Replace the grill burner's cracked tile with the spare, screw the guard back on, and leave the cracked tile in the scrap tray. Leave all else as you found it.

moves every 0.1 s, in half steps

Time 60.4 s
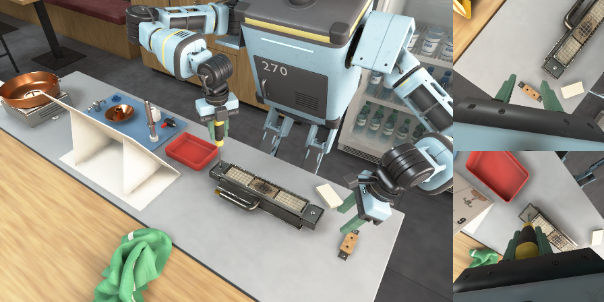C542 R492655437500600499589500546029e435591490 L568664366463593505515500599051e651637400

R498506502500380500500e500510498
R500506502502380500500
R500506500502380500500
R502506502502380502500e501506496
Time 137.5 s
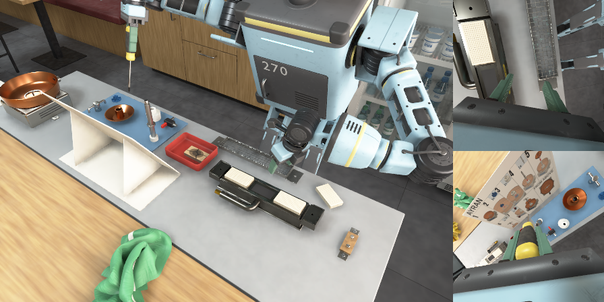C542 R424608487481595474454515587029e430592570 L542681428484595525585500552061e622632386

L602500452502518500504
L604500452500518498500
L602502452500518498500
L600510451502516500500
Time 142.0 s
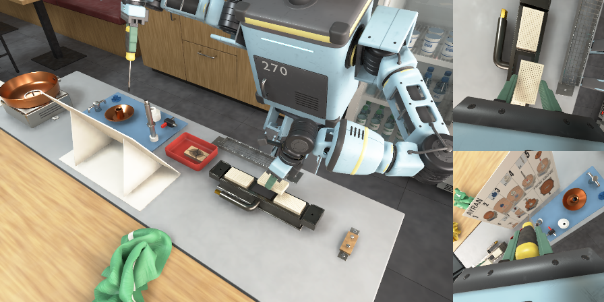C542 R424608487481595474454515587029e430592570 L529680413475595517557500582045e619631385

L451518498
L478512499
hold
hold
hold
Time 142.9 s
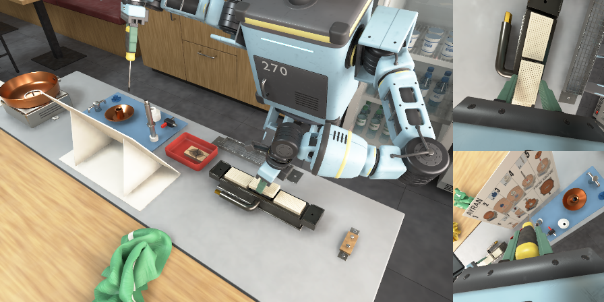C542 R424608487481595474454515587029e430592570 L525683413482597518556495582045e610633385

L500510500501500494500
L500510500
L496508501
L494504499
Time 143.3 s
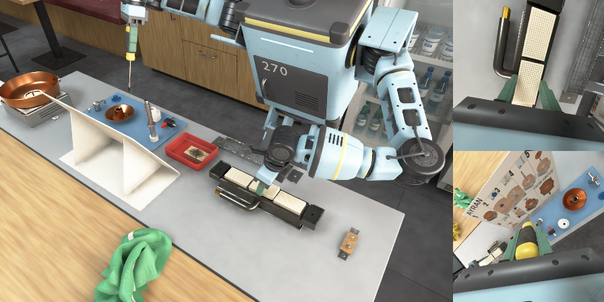C542 R424608487481595474454515587029e430592570 L525685413484597519556493582045e608634385

L496502499500500502500
L498502500499500506500
L500502500498500510500
L500502500498500510500
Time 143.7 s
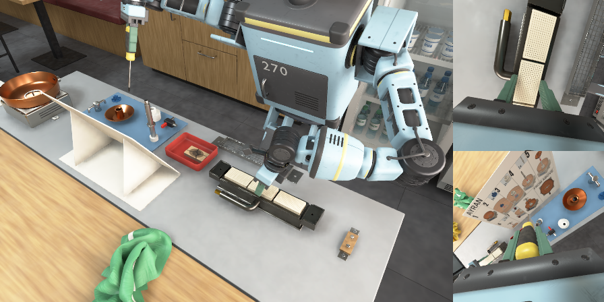C542 R424608487481595474454515587029e430592570 L524686413480596518557496582045e610634386

L500502500498500510500
L502504500500500510500
L502504500
L502506500
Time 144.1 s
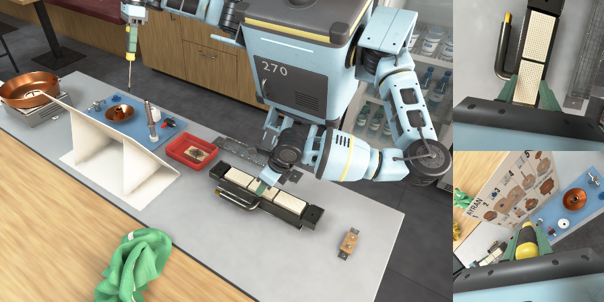C542 R424608487481595474454515587029e430592570 L524687413475595518557500582045e613635386

hold
hold
L502504500500500500515
hold
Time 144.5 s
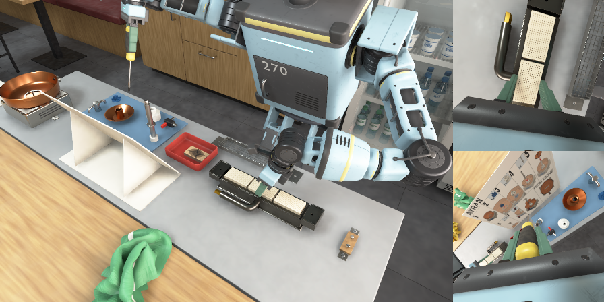C542 R424608487481595474454515587029e430592570 L524687413474595517557501582046e613635386

hold
hold
L500496502
L498478510
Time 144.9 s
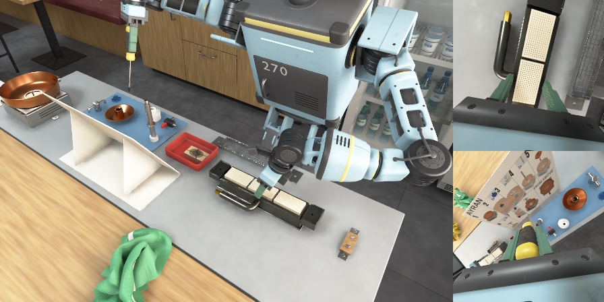C542 R424608487481595474454515587029e430592570 L525687413474595517557500582060e613635386

L495460525500500500503
L488466559
L481482590500500500504
L478494606
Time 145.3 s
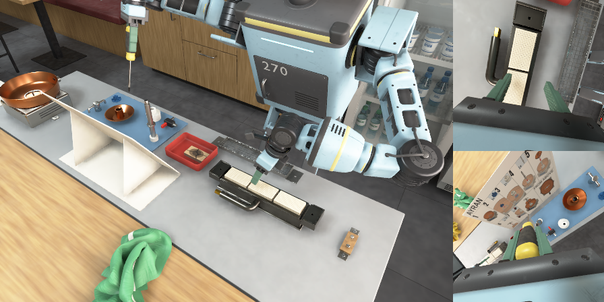C542 R424608487481595474454515587029e430592570 L522681425474595517557500582067e607636386

L476498605502500500503
L476500607502500502500
L478502606502500502504e425526527
L480500606
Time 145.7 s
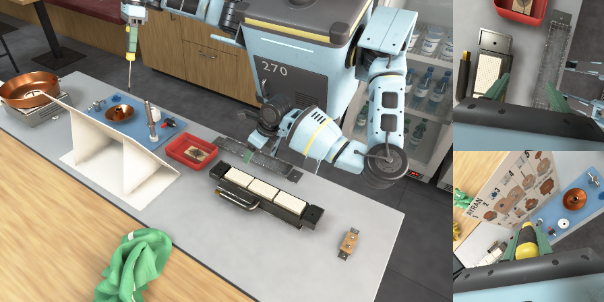C542 R424608487481595474454515587029e430592570 L517681447473595518557500582074e592642391

L479500600
L484500578502500502500
L488500557
L494500529
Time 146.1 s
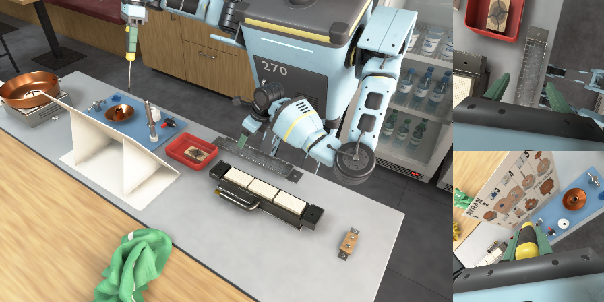C542 R424608487481595474454515587029e430592570 L514681465472594519557500582074e578647399

hold
hold
hold
L517514489
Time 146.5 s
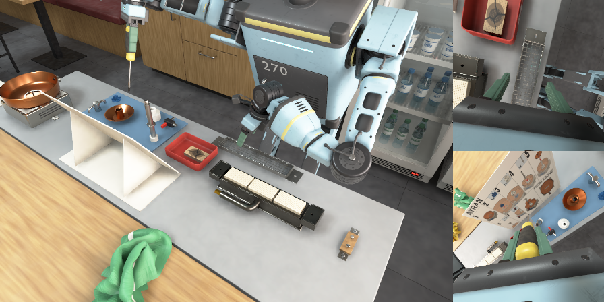C542 R424608487481595474454515587029e430592570 L513681466472594519557500582074e577647399

L531530478500502500500
L538542473
L536546473502500500500
L524548482
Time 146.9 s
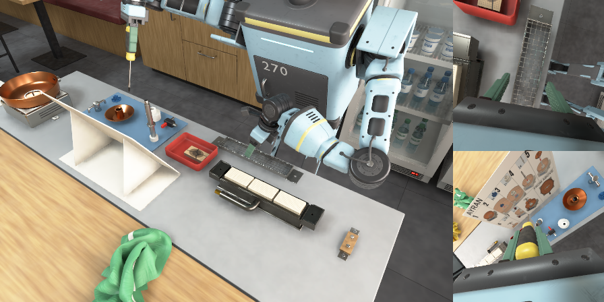C542 R424608487481595474454515587029e430592570 L521691460472594519557500582074e589649397

L512544492
L502540500
L498534502
L498520502
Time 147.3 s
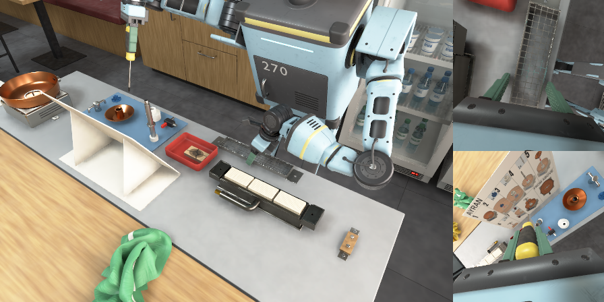C542 R424608487481595474454515587029e430592570 L521699460472594520557500582074e593653398

hold
hold
L500500500500500500460
L500500500500500500460
L500500500500500500460
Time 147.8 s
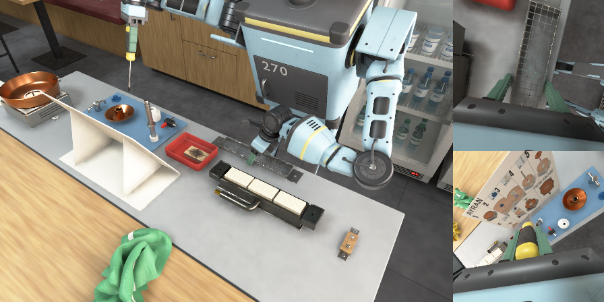C542 R424608487481595474454515587029e430592570 L521699460472594520557500582061e593653398

L500500500500500500460
L500500500500500500490
L500500500500500500490
L500500500500500500490
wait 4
L500482498
L501460496
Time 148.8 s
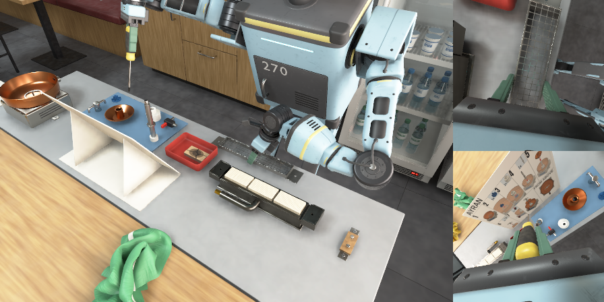C542 R424608487481595474454515587029e430592570 L521698460472594520557500582057e593653398

L500436492
L500424482
L501430455e507450467
L505448427
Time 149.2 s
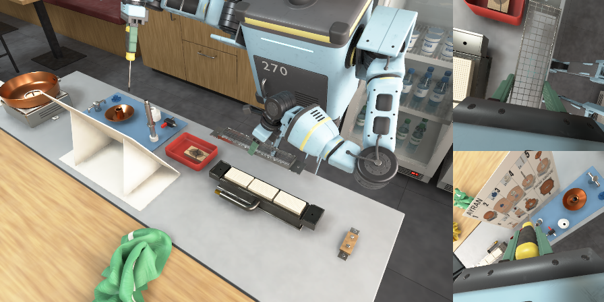C542 R424608487481595474454515587029e430592570 L522683455472594519557500582057e592645393

L506470409
L506490401
L505498397
L505500397
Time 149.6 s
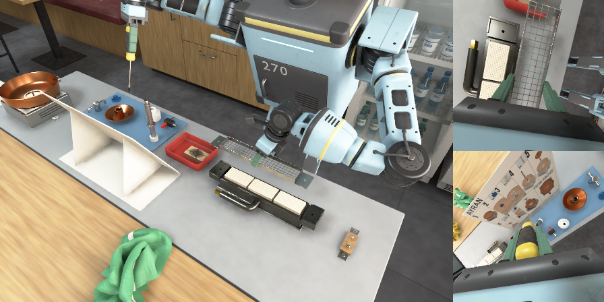C542 R424608487481595474454515587029e430592570 L523679435472594520557499582057e605637387

L506500399
L505504405
L505512427
L503518454
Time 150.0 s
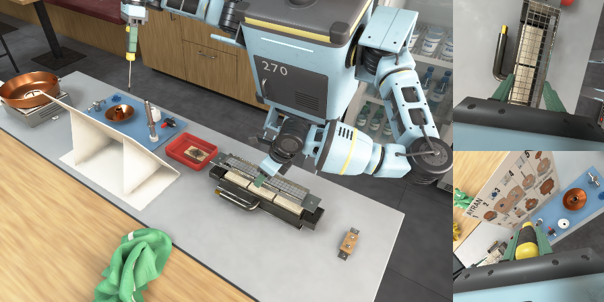C542 R424608487481595474454515587029e430592570 L524680415472594520557499582057e613633385

L502514478
hold
hold
hold
hold
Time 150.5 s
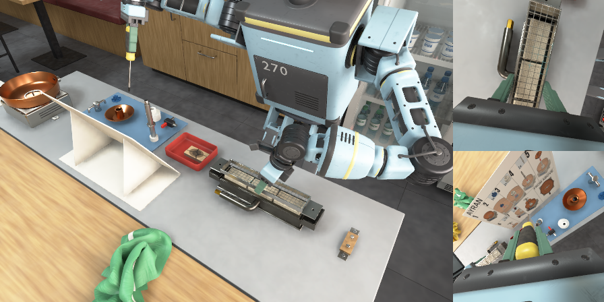C542 R424608487481595474454515587029e430592570 L524682412472594520557500582057e615633385

L502504500505500495500
L504508501510500492500
L504510501508500491500
L504512501505500495500
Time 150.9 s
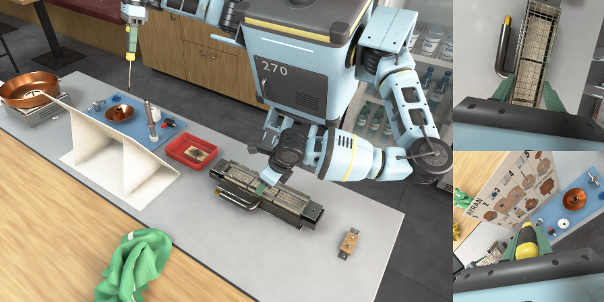C542 R424608487481595474454515587029e430592570 L525684412477594524557493582057e613633386

L502512500
L500510500
L496506501
L495502503
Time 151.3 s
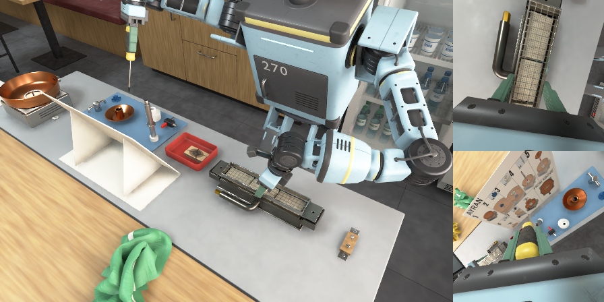C542 R424608487481595474454515587029e430592570 L525686413477594525557492582057e613635386

L497502504
L498504502502500502500
L496504499
L495502497
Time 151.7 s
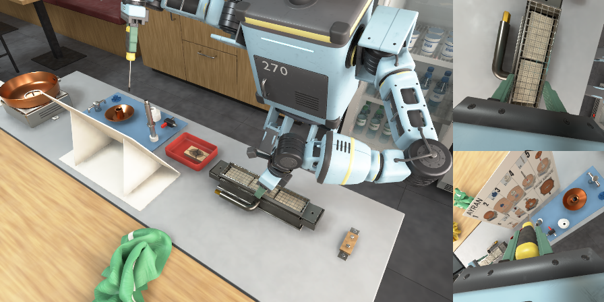C542 R424608487481595474454515587029e430592570 L525687413477594526557492582057e613635386

L495500497498500502500
L495502497495500505500
L496502497491500506500
L496504497490500508500
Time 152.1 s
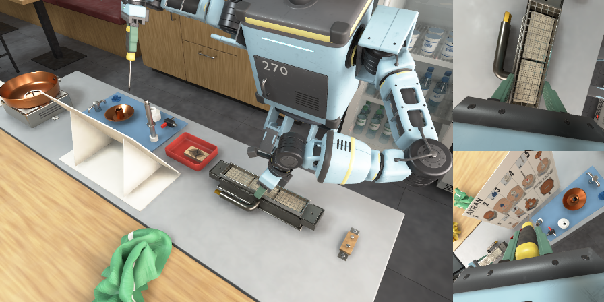C542 R424608487481595474454515587029e430592570 L524687412475594523557496582057e614635386

L498502498493500507500
L500502500
L500502500498500502500
hold
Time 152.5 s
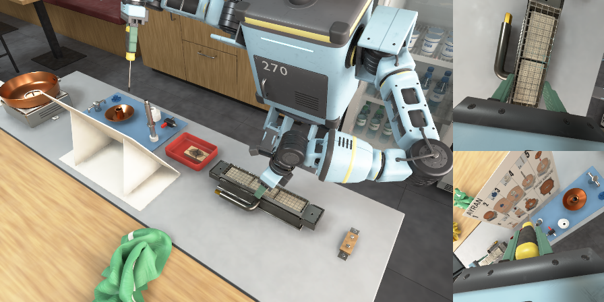C542 R424608487481595474454515587029e430592570 L524687412472594519557500582057e615635387

hold
L500502500500500502515
hold
hold
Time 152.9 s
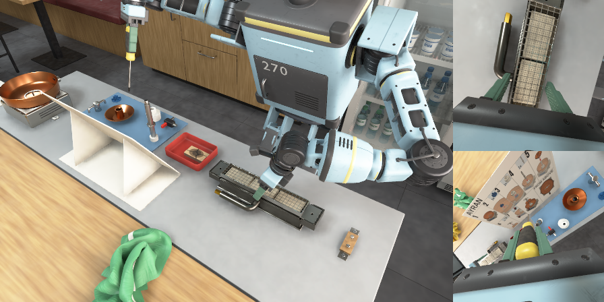C542 R424608487481595474454515587029e430592570 L524688412472594519557500582072e615636387

hold
L500496500
L505480495e504482493
L515462487498500498494
L541462468497500495500
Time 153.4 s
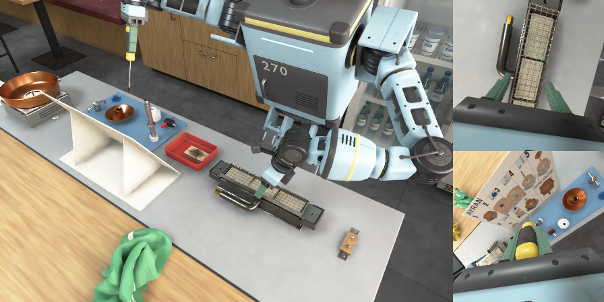C542 R424608487481595474454515587029e430592570 L526683411472594519557501582066e616632385

L565474450495500493491
L578488438494500491500
L581496435492500488492
L581500435492500488500
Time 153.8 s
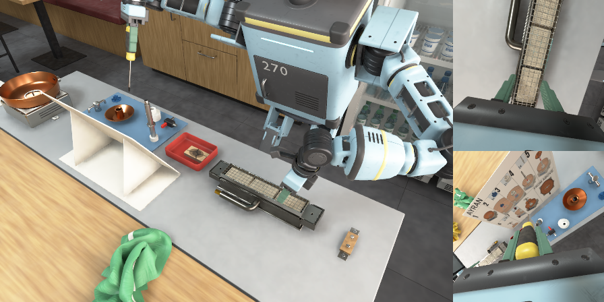C542 R424608487481595474454515587029e430592570 L541680399478597514557501582049e630626386

L581502435493500486491
L583502435491500486500
L583502435491500486490
L583506435491502486500
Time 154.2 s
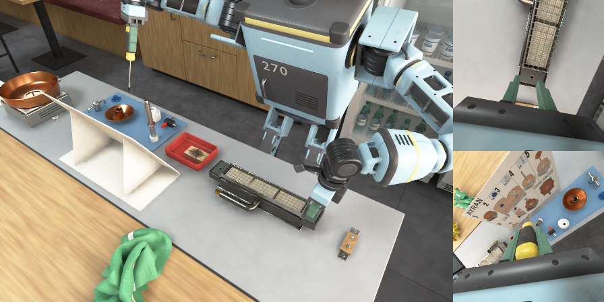C542 R424608487481595474454515587029e430592570 L559680385488599508557500582030e642621389

L580514437491502486496
L576528440490500488500e534482515
L568538447492500488500
L551536459494500491500
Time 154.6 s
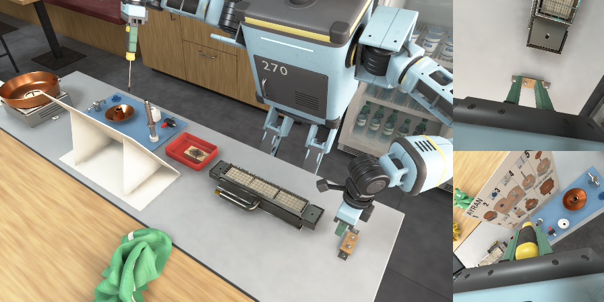C542 R424608487481594474454515587029e430592570 L575685372497600502558500582026e650617392

L532530474
L515516487496500497500
L505506497498500500497
hold
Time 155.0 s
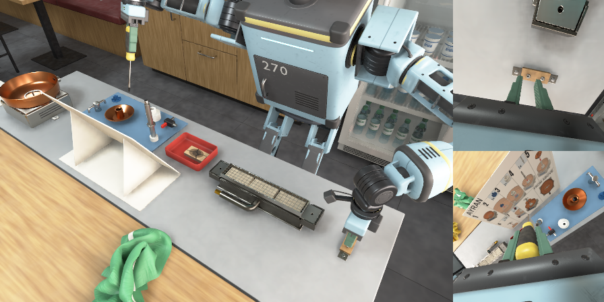C542 R424608487481595474454515587029e430592570 L580689369500600500558501582023e651618393

L500500500
hold
hold
L500514498
L502528498500500498500
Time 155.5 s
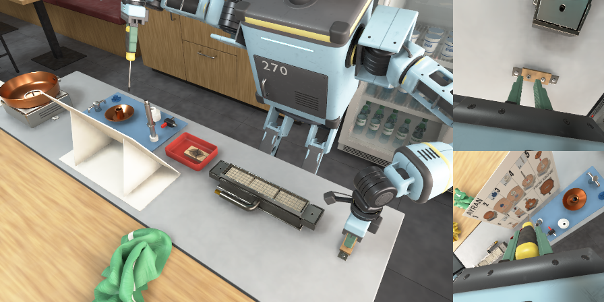C542 R424608487481595474454515587029e430592570 L580691368499600500558500582023e651618393

L502534500
L502528500500500500497
L500522500500500500497
L500516500
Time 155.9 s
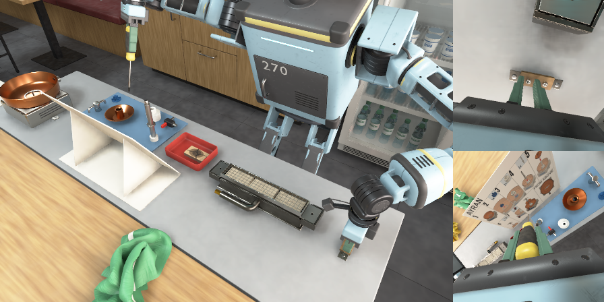C542 R424608487481595474454515587029e430592570 L580697368500600500558500582020e650620393

L500508500
hold
hold
L500502498500500500480
hold
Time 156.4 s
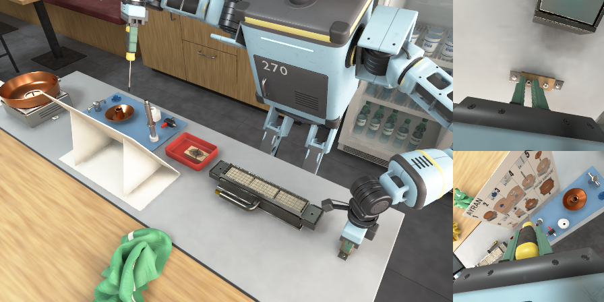C542 R424608487481595474454515587029e430592570 L580697368500600500558500582010e649621393

hold
hold
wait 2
L500482502
L495456505
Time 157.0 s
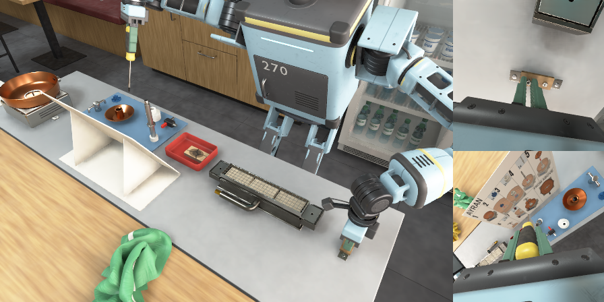C542 R424608487481595474454515587029e430592570 L580695368500600500558500582010e649620393

L486430509
L474418519
L454426533
L435446548
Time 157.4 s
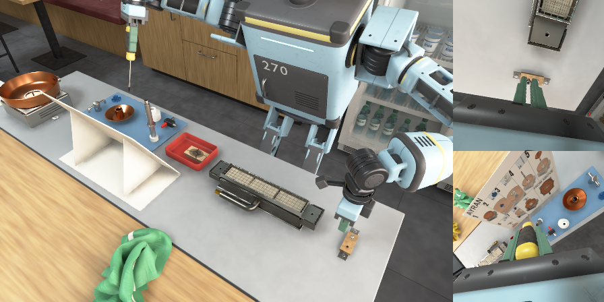C542 R424608487481595474454515587029e430592570 L573679374500600500558500582010e648617391

L423474558e441508471
L418492563
L415500564
L417502565
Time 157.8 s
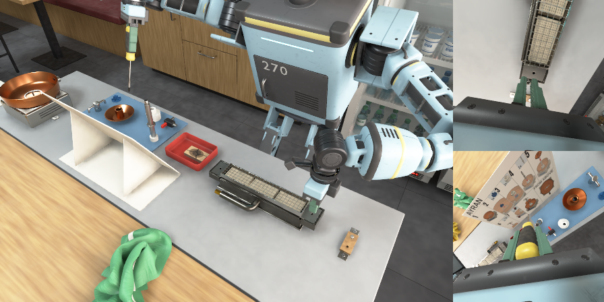C542 R424608487481595474454515587029e430592570 L555677387500600500558500582010e633621385

L418500563
L415500564
L415500564
L416502562e400514498
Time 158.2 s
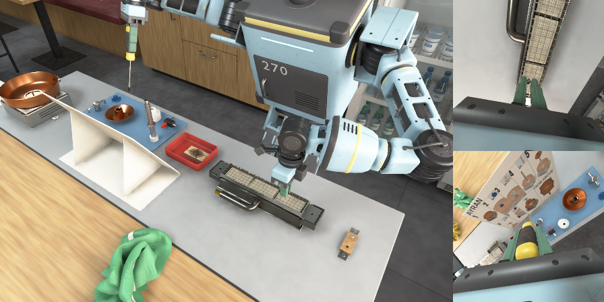C542 R424608487481595474454515587029e430592570 L537677401500600500558500582010e613626383

L416502562
L415500564
L417500565
L417500565
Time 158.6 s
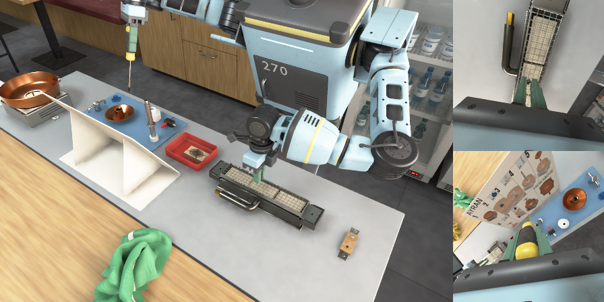C542 R424608487481595474454515587029e430592570 L518678415500600500558500582010e592629385

L415502564
L416500562
L418500563
L422500560
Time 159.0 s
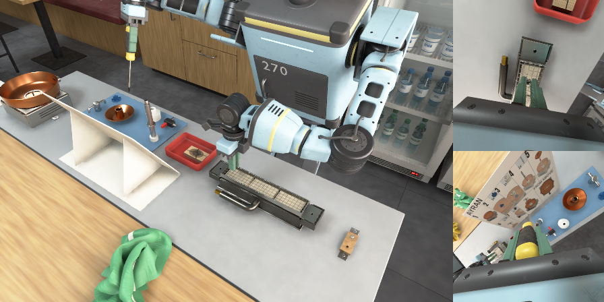C542 R424608487481595474454515587029e430592570 L500678429501600500558499582010e571630393

L439502547
L458500534
L480500516
L493500505
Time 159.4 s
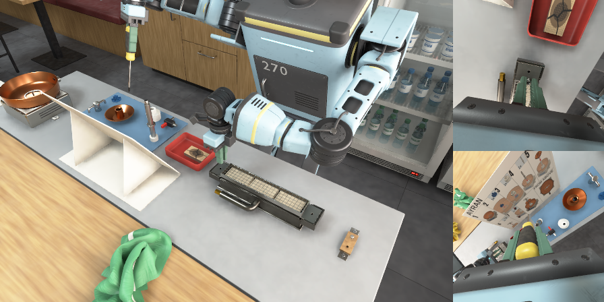C542 R424608487481595474454515587029e430592570 L493678435500600500558500582010e560630400

hold
hold
L500514502
L497528504
L495530503
